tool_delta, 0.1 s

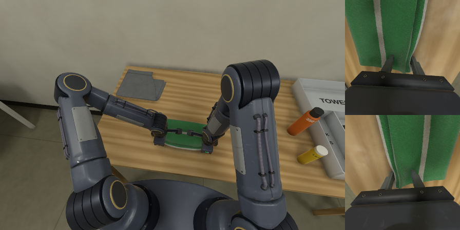R 167 760 333, 3 99 16, 17 -16 97, 47. L -53 759 371, 3 99 16, -17 16 -97, 46. Base. Head 8 55. Camera 777, 0 82 57, 100 0 0

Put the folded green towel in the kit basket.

R500504501497499500493 L500496501503500500493 B500500500 E499500
